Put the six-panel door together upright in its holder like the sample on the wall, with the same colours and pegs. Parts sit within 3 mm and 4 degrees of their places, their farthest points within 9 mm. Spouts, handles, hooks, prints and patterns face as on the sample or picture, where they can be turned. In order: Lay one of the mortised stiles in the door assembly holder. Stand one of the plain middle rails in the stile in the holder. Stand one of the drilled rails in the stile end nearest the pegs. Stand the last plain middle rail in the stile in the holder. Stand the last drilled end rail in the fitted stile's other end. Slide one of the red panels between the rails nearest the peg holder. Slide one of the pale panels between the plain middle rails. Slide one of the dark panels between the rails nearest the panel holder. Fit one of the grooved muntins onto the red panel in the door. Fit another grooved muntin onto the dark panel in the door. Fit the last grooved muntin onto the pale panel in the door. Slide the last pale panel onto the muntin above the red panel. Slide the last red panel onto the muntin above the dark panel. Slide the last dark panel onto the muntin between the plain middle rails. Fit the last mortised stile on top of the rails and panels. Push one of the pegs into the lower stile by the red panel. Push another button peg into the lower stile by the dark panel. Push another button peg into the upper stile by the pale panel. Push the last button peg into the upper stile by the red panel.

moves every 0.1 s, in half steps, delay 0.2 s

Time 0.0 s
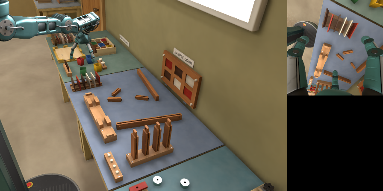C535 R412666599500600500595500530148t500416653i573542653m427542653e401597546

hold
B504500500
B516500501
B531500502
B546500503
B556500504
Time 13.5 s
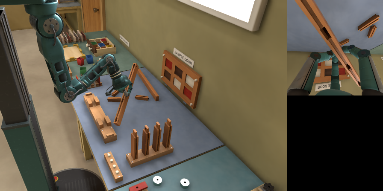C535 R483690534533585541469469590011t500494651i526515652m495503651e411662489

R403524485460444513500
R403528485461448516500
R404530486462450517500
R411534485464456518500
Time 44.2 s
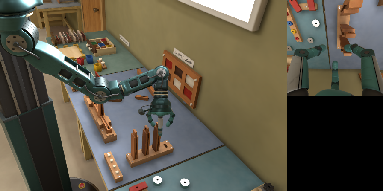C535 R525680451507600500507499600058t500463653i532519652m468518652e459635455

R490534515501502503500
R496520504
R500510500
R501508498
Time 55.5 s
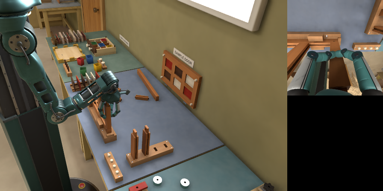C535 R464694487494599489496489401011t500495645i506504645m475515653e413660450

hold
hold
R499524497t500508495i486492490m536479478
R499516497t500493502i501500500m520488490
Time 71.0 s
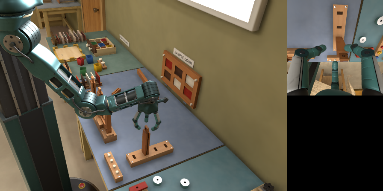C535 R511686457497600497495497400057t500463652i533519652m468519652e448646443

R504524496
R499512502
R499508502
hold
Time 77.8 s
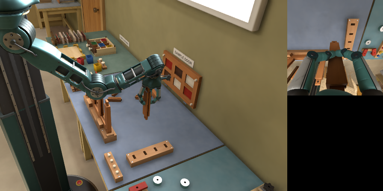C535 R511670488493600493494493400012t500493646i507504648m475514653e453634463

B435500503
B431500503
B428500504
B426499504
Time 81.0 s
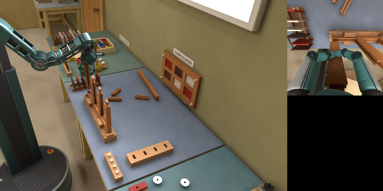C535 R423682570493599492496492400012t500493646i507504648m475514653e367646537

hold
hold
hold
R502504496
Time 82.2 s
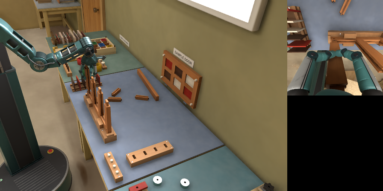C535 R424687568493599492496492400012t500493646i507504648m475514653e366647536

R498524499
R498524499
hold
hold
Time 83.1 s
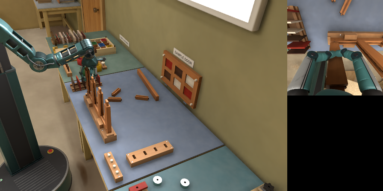C535 R424689568493599492496492400012t500494646i507504647m475514653e366647536

R498538499
R498530499
hold
hold
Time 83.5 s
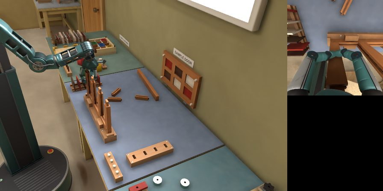C535 R424694568493599492496492400012t500494646i507504647m475514653e365647536

hold
R499514497t500509494i481489485
R498510499t500501499i490494492m528484485
R498502499t500483505i509505502m509495496
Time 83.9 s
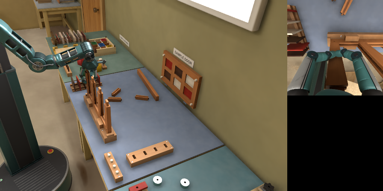C535 R424694568494600493496492400012t500494646i507504647m475514653e365647536

R498496499t500476506i523514505m495503499
R501486498t500473506i526515505m493504499
R503474499t500477503i525515504m490506500
R500456500t500490501i510506501m494503500
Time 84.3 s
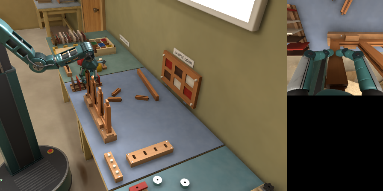C535 R423694568493599492496492400025t500481650i513508649m476514652e365648536

R497442501i502501500m498501500
R496426503499498497500t500502500
R494418508498494495500i498499500
R480428521497480483500
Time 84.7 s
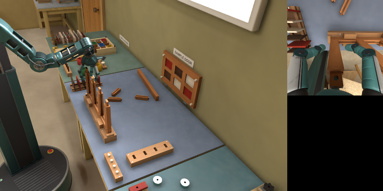C535 R424685568494600493496492400060t500462652i534520652m467519652e367647536

R465450538498464472500
R456476547496450464500
R457496550494442459500
R463514546493436461500
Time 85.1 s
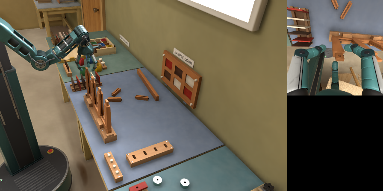C535 R420671572506599491508491401058t500463652i532519652m467519652e366647539

R471524539491434464500
R481530533490434466500
R483534530488434467500
R484536528486432470500
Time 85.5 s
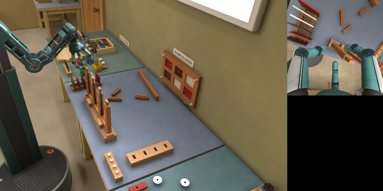C535 R414672582536593496545478414058t500463652i532519652m467519652e354652541

R485534526485432472500
R487536525484430474500
R487536522482430473500
R489536521481430475500
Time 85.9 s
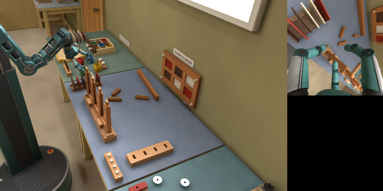C535 R411679588555583509573458446058t500463652i532519652m467519652e346656540

R490534520482430478500
R490532520481430479500
R489530517479430480500
R489528517478430482500
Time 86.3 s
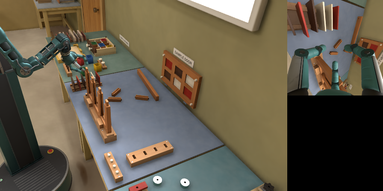C535 R409686593560575528580440491058t500463652i532519652m467519652e341658538

R489526517477430484500
R489524517476430486500
R489522517475430487500
R490520515474430489500
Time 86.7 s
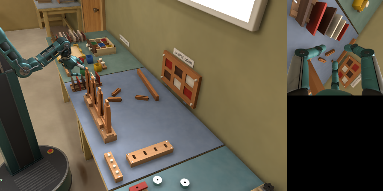C535 R407692597551574544564433538058t500463652i532519652m467519652e340658538

R490516515473430491500
R488514514470430492500
R486512515469430496500
R487510513466432496500
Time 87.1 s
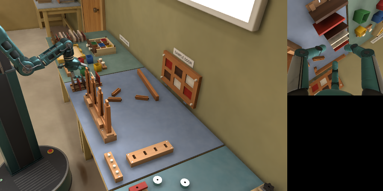C535 R404697600532579552530440574058t500463652i532519652m467519652e343656541

R487508513466432496500
R487508513466432496500
R486510515466432496500
R484510514465432498500
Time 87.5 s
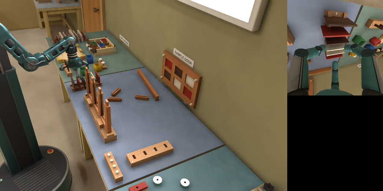C535 R401699603511590543487459590058t500463652i532519652m467519652e347653548

R485512513465434498500
R487512513465436498500
R486516511467440499500
R488522510473448500500
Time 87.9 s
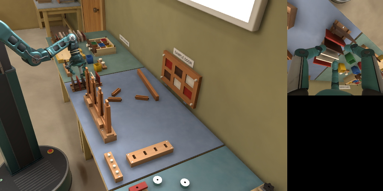C535 R398702605497598521445481581058t500463652i532519652m467519652e348649557

R490526506480462499500
R494524504489480499500
R497518501
R500514500
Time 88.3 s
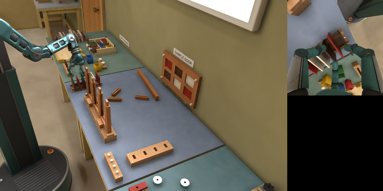C535 R395706607493600499419495558058t500463652i532519652m467519652e348646563

R501510498501500498500
hold
hold
hold
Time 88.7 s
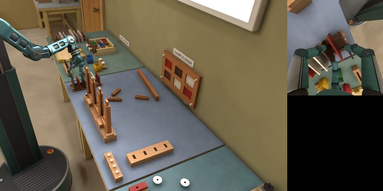C535 R395709607494600497417496555058t500463652i532519652m467519652e348646563

Rt500505500i496498500m504498500
Rt500511500i491495500m509495500
Rt500512500i490494500m509495500
Rt500512500i490494500m509495500
Rt500505500i491495500m509495500
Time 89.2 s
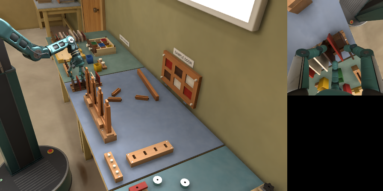C535 R395709607494600497417497555050t500468652i529517652m470517652e348646563

Rt500505500i496498500m503498500
Ri497498500m504498500
Rt500502499i498499499m502499499
Rt500506497i492495496m508495496
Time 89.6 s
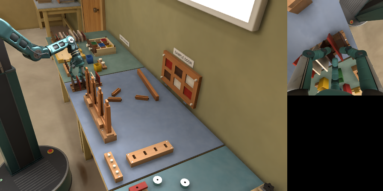C535 R395709607494600497417497555027t500478652i519511652m480511652e348646563

Rt500500501i499500500m499500500
R500498500t500503499i496498499m504498499
R500496500t500506498i493496497m506496498
R502506501500502500500t500498501i502501502m499500502
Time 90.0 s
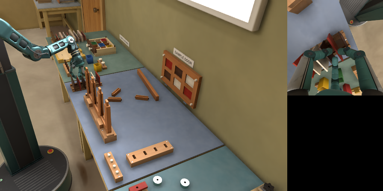C535 R395709607494600497417497555017t500483651i514508650m485509650e348646563

R502526501i504502502
R500534500
hold
hold
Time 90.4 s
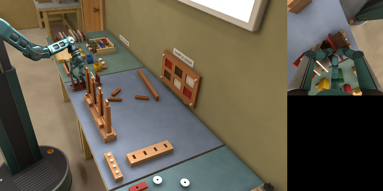C535 R395711607494600497417497556017t500482652i514508652m485509652e348645564

hold
hold
Rt500506500i496498500m505497500
hold
Rt500506500i496498500
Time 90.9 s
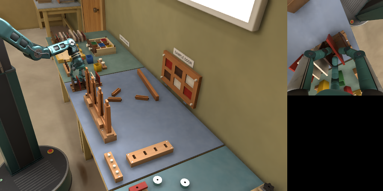C535 R395714607494600497417497556022t500480653i517510652m483510653e348645564

Rt500506500i496497500m505497500
Rt500506500i496498500m505497500
Rt500506500i498499500m505497500
Rt500500499i500500499m506497499
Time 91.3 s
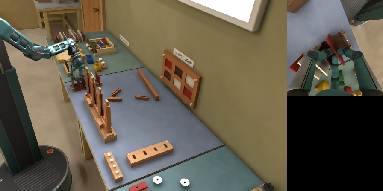C535 R395714607494600497417497556011t500487653i513508653m488507653e348645564

Rt500501499i498499499
Rt500512494i484491491m513493492
Rt500522487i473484481m524486480
Rt500528482i465480472m531482471
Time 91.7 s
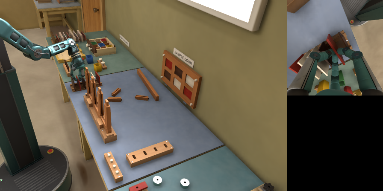C535 R395714607494600497417497556006t500490653i514508653m493504653e348645564

hold
R500496500t500525483
R500488500
R500476500
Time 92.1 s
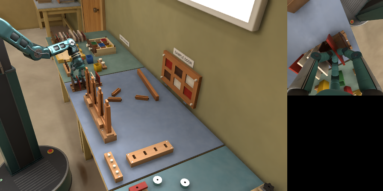C535 R395714607494600497417497556000t500494651i512507652m494503652e348645564

R498466499
R498468499
hold
hold
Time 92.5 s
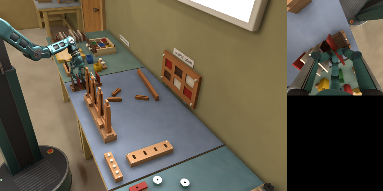C535 R395709607494600497417497556000t500494651i512507652m494503652e348646563

hold
R502498501
hold
hold
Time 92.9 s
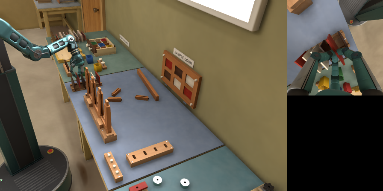C535 R395707607494600497417497556000t500494651i512507652m494503652e348646563

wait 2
R506488496
R512474490
R522454482502502501500
R530438475502504501500
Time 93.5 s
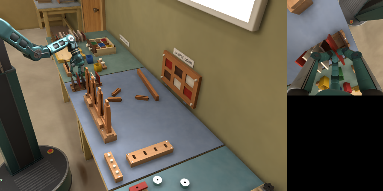C535 R395707607494600497417497556000t500494651i512507652m494503652e348646563

R543420468503506499500
R553412462504508497500
R566414457504508496500
R574422454505508494500
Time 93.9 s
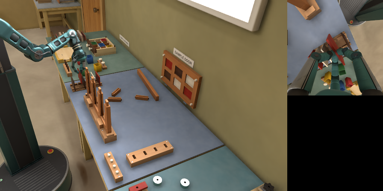C535 R401694602494600499419496558000t500494651i512507652m494503652e351646561

R581430449506508492500
R582438443504506491500
R582444434504504491500
R577450427504504491500
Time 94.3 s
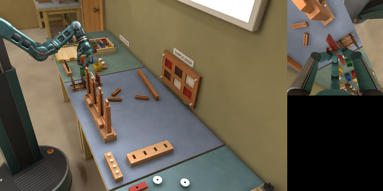C535 R416678593498600503422497562000t500494651i512507652m494503652e359643559

R571454417504502493500
R563456411503500495500
R556458403
R551460398501498498500
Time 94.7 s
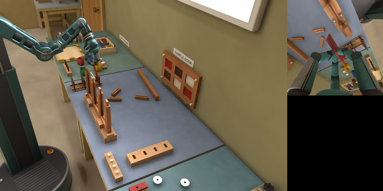C535 R432667578504600506423499564000t500494651i512507652m494503652e368640553

R544462394
R539462394498496499500
R536464393496494500500
R534462392495494502500
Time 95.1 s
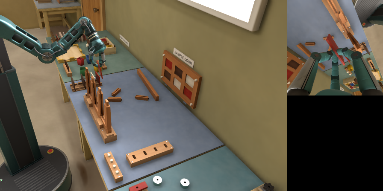C535 R443659557505600507423499563000t500494651i512507652m494503652e375638543

R532464391496494504500
R530466390495494506500
R527470388493494505500
R524472389493494505500
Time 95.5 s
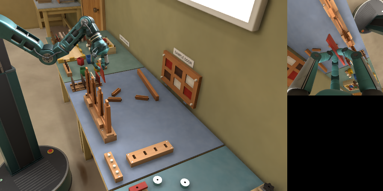C535 R450652535503600505420499560000t500494651i512507652m494503652e382634533

R521476392495496506500
R517484399495496506500
R512502419495498506500
R507516441496498504500
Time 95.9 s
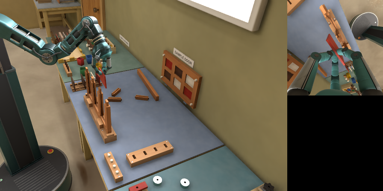C535 R454646512498600501418498557000t500494651i512507652m494503652e388628521

R504520470
R500516491
R500512500
R499510502
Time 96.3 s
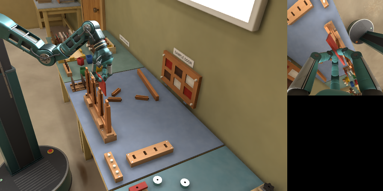C535 R456648499495600498417496556000t500494651i512507652m494503652e390626515

hold
hold
hold
R502504501500504500500
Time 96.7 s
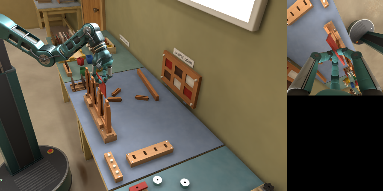C535 R456650499495600498417497556000t500494651i512507652m494503652e389627515

R503508504500506500500
R503514504500506500500
R501518503
R498524499500500500500
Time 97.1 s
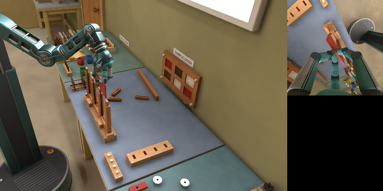C535 R456651499495600498418497558000t500494651i512507652m494503652e389627515

R498528499
R498530499500498500500
R498532499
R500540500
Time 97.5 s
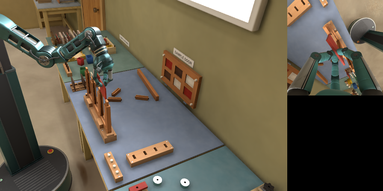C535 R456655499495600498419497558000t500494651i512507652m494503652e387629515

R500550500
R500556500500498500500
R500560500
R498562499
